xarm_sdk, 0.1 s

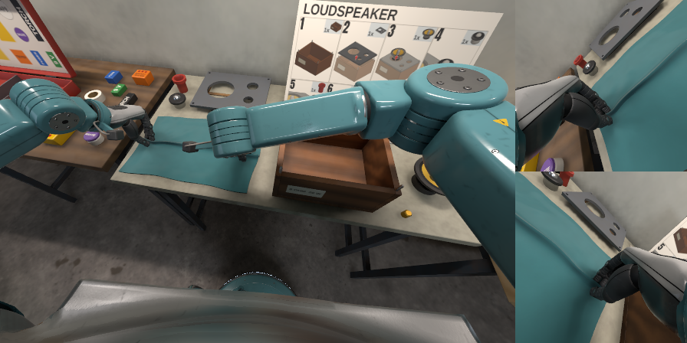R 495 64 17, 1 0 -100, 99 -10 1, 10, tips 15 33 125, 21 58 126, 4 58 125. L 526 348 18, 1 0 -100, -99 10 -1, 6, tips 15 -33 126, 22 -52 126, 4 -55 126. Base. Camera 198 5 424, 51 4 -86, 8 -100 0
right.set_servo_cartesian([495.3, 64.2, 17.1, 179.7, -0.2, 84.0])
right.set_gripper_position(91)
right.move_thumb(14.9, 32.7, 124.7)
right.move_index(21.0, 57.8, 125.5)
right.move_middle(4.2, 58.3, 125.3)
left.set_servo_cartesian([525.6, 347.6, 17.8, -179.7, -0.1, -96.0])
left.set_gripper_position(50)
left.move_thumb(14.6, -32.7, 125.6)
left.move_index(21.5, -51.8, 125.9)
left.move_middle(4.4, -54.9, 125.7)
base.move(0.0, 0.0, 0.0)

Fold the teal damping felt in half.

right.set_servo_cartesian([495.5, 63.9, 13.6, 179.8, 0.0, 84.0])
right.set_gripper_position(0)
right.move_thumb(14.9, 38.2, 124.7)
right.move_index(21.0, 52.4, 125.5)
right.move_middle(4.2, 53.7, 125.3)
left.set_servo_cartesian([525.6, 348.7, 13.5, -179.9, -0.1, -96.0])
left.set_gripper_position(0)
left.move_thumb(15.6, -35.5, 124.4)
left.move_index(21.4, -46.7, 124.8)
left.move_middle(4.4, -48.9, 125.7)
base.move(0.0, -0.1, 0.0)
